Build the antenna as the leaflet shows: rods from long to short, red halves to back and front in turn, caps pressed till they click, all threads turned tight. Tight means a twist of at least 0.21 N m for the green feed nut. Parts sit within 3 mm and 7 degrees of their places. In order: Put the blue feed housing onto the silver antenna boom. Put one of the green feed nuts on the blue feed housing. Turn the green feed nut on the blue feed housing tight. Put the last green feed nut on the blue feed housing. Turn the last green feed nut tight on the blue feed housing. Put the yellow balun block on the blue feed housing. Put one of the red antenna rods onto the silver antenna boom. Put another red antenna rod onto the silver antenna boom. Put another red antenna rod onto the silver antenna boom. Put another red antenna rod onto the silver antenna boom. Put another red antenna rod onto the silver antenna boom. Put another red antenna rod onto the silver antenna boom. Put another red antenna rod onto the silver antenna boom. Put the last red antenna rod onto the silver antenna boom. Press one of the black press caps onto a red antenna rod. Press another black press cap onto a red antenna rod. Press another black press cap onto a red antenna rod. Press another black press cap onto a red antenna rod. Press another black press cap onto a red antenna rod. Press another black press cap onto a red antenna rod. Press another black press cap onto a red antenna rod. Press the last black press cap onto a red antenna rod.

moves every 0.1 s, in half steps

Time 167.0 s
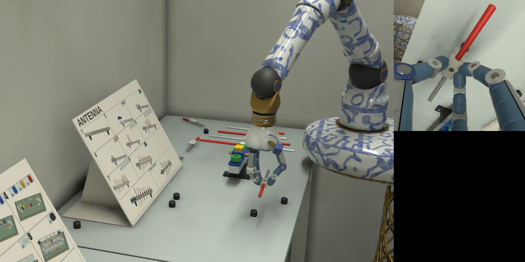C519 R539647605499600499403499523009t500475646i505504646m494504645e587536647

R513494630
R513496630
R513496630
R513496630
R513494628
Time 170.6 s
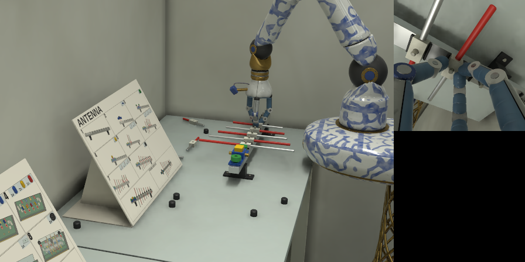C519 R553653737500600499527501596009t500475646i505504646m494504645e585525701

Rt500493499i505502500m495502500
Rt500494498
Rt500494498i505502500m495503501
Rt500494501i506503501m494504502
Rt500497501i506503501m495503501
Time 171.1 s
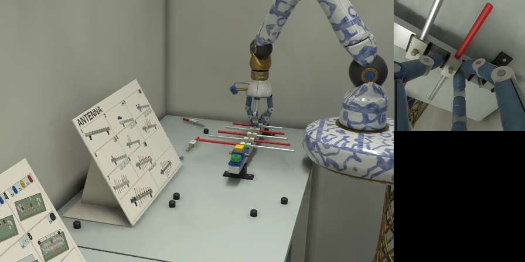C519 R553653737500600499527501596026t500465645i512507646m487508646e585525701

Rt500499502
Rt500501501
hold
hold
R500466500500490500500
R494432498498474502500
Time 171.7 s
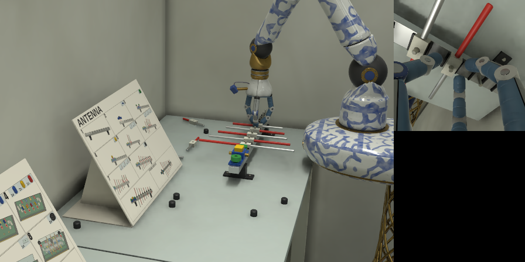C519 R553652737500600499526501597030t500466647i515509647m485509646e587523700

R468422487498448502500
R439432475498420502500
R419460466498408502500
R411490460498406502500
R409508460498404504500
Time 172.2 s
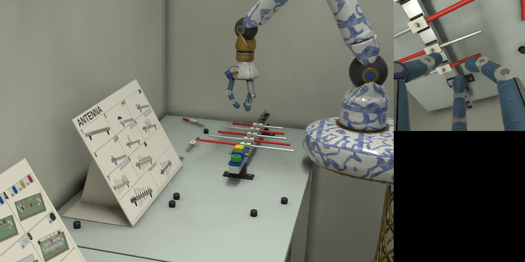C519 R537636731499600497456502590030t500466647i515509647m485509646e590522698

R413516460496404506500e450530505
R417518462496406506500
R417520462498404506500
R417520464498404508500
R419520466496406508500
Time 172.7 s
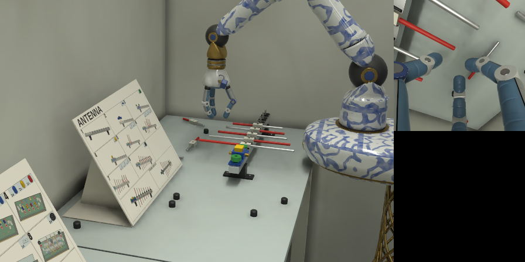C519 R513641720499600495402500520030t500466647i515509647m485509646e576531701

R419518464496406510500
R417520462498406510500
R415520462498406510500
R411520460498406510500
R409522460498408510500
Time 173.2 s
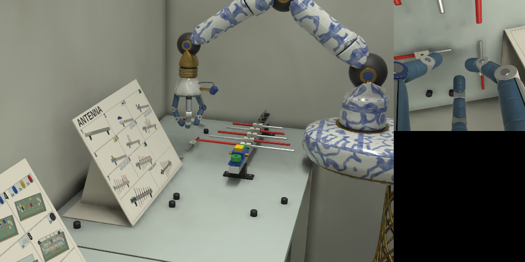C519 R490646710498600491423493437030t500466647i515509647m485509646e563546705

R409522458500412510500
R419520462500426510500
R435516469498444508500
R464508485498468506500
R488502494500490504500
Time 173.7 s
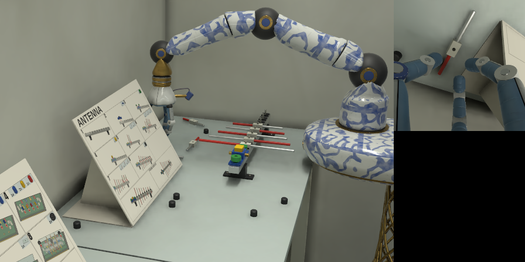C519 R472651702498599490473489404030t500466647i515509647m485509646e551565704

hold
hold
R498538498
R498572496
R500574494
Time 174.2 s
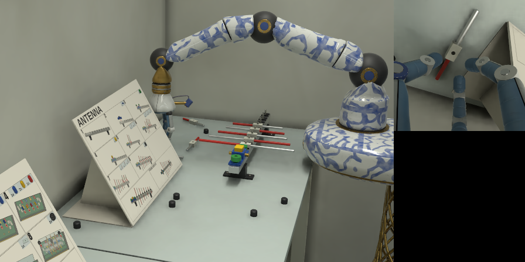C519 R472656701497599490473490404030t500466647i515509647m485509646e550569704

R500556494
R500536496
R500520498
R500508500
hold
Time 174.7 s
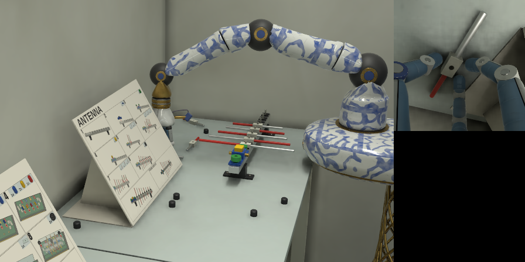C519 R471668700497599490473489404030t500466647i515509647m485509646e548573704

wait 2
Rt500505500i496498500m504498500
hold
Rt500505500i496497500m504498500
Rt500505500i496497500m504497500
Rt500505500i496497500m504497500
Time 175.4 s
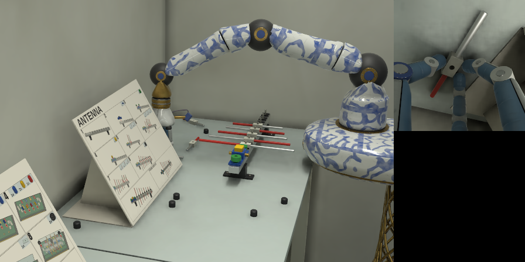C519 R471668700497599490473489404020t500472647i511506647m489506647e548573704

Rt500505500i495498500m504497500
Rt500500499i499500500m505497500
Rt500500499m505497499
Rt500505498i495496497m505497497
Rt500512496i487492492m511493492
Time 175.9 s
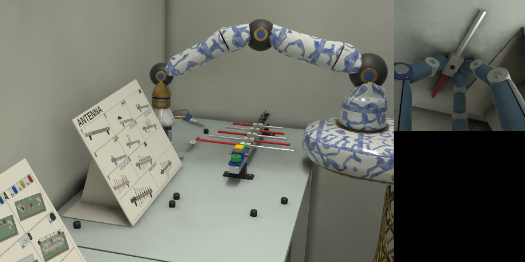C519 R471668700497599490473489404014t500473646i508505647m494504647e548573704

R502494502500504500500t500518494i480489487m517489487
R504466506500514498500t500518493i480488486m518489486
R512434512502530496500m518489486
R535418527502558494500
R561420539502580492500
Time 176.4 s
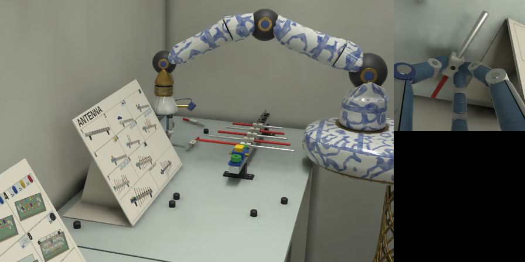C519 R475656703497600491450491414009t500475646i505504646m495504646e552563704

R579440550504592492500
R589464552504594490500
R593480552504596490500
R593486552504596492500
R591490552504596494500
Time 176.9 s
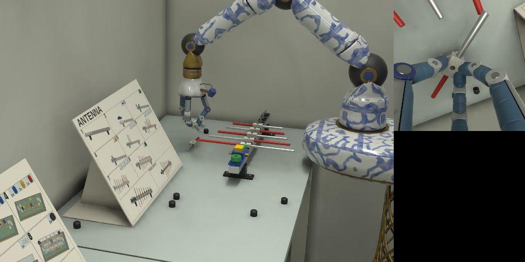C519 R496647715498600496403497475009t500475647i505504646m495504646e567540703

R589492550504596494500
R589492548506596494500
R587492548506596494500
R589492548506596496500
R591492552506596498500e532472481
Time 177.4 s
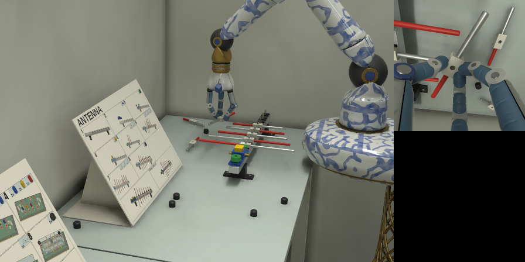C519 R522644730500600501426499568009t500475647i505504646m495504646e578530699

R593492552506596500500
R593492552506594500500
R597492554506592500500
R595492552506586500500
R583494546506570500500
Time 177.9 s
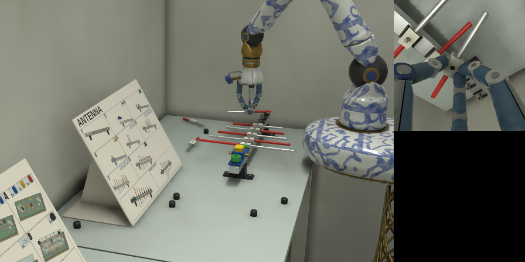C519 R548642744501600505505495600009t500475647i505504646m495504646e587523697

R565496537504552500500
R534496519502528500500
R512498506502510498500
hold
hold
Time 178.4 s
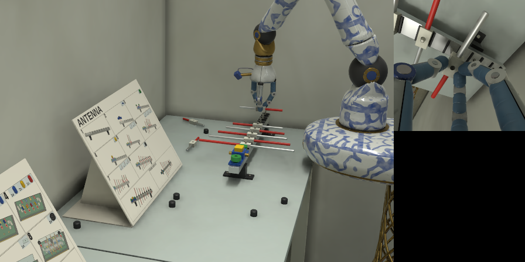C519 R557642749502600507529493595009t500475647i505504646m495504646e590522698

R500512500496500500500
R502524500494500502500
R500526500
R500522500
R502524498498500500500
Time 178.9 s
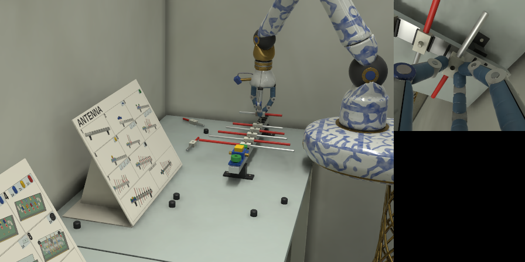C519 R557646749501600504529496595009t500475647i505504646m495504646e587524700

R500528500
R500526500
R500518500
R500510500
hold
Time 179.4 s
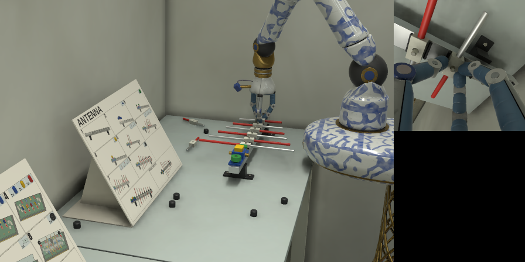C519 R558653749502600503530496595009t500475647i505504646m495504646e583526703

hold
hold
Rt500492499i505502500m495502500
Rt500494498
Rt500494498
Rt500492500i505502500m495503500
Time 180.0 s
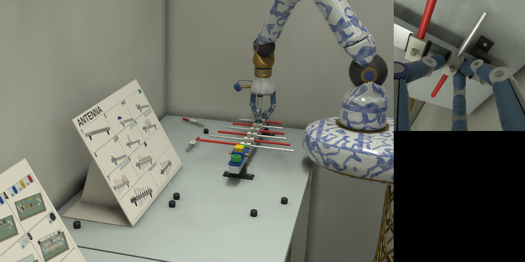C519 R558653749501600503530496595019t500469645i509505646m491505645e583526703

Rt500495501i506503501m494503501
Rt500498502i505503501m495503501
Rt500501501
hold
hold
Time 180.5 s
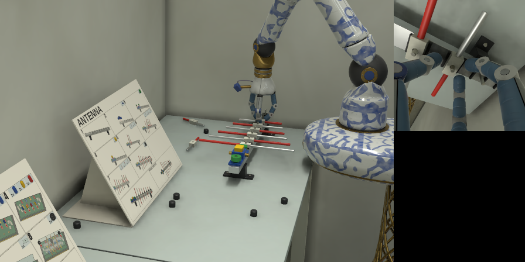C519 R558653749501600503529496595030t500465646i515508646m485509646e583526703

R500468500500494500500
R492436496500486500500
R468426487498466500500
R438436479498446498500
R409466474498432498500
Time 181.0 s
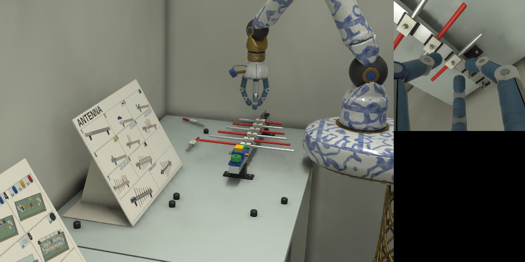C519 R548638746501600503499497600030t500466646i515509646m485509646e590522699

R395500468498424498500
R391522468496420498500
R391530468496420500500
R391534468496420502500
R393536468498420502500
